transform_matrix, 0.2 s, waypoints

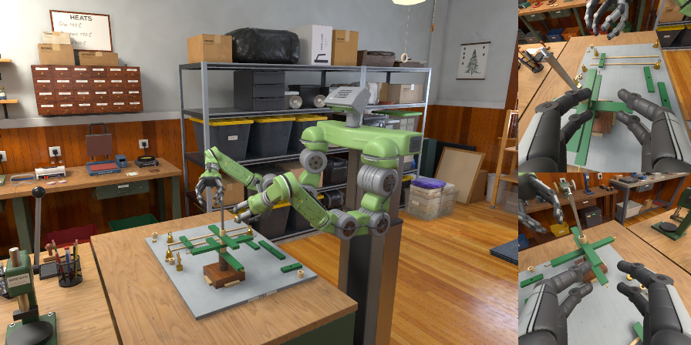R 610 -210 270, 40 73 -55, 87 -48 0, 36, tips 19 -26 146, 18 26 147, -18 27 147, -18 -27 146. L 562 19 267, 21 -76 -62, -98 -14 -16, 36, tips 18 26 146, 18 -27 147, -18 -26 147, -18 26 147. Base. Camera 1112 1104 749, -48 -84 -25, -87 49 0
right matrix: 0.266 0.875 0.404 0.610 0.476 -0.484 0.734 -0.210 0.838 -0.003 -0.546 0.270; gripper: 0.036; thumb: 0.019 -0.026 0.146; index: 0.018 0.026 0.147; middle: -0.018 0.027 0.147; ring: -0.018 -0.027 0.146
left matrix: -0.038 -0.977 0.211 0.562 -0.637 -0.139 -0.758 0.019 0.770 -0.163 -0.617 0.267; gripper: 0.036; thumb: 0.018 0.026 0.146; index: 0.018 -0.027 0.147; middle: -0.018 -0.026 0.147; ring: -0.018 0.026 0.147
base: 0.000 0.000 0.000

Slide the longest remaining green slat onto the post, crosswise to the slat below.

right matrix: 0.259 0.879 0.401 0.610 0.481 -0.478 0.735 -0.210 0.837 0.002 -0.547 0.270; middle: -0.018 0.027 0.146; ring: -0.018 -0.026 0.146
left matrix: -0.009 -0.992 0.129 0.498 -0.661 -0.091 -0.745 -0.047 0.750 -0.092 -0.654 0.228; gripper: 0.037; thumb: 0.018 0.025 0.146; index: 0.018 -0.026 0.147
base: 0.000 0.000 0.001
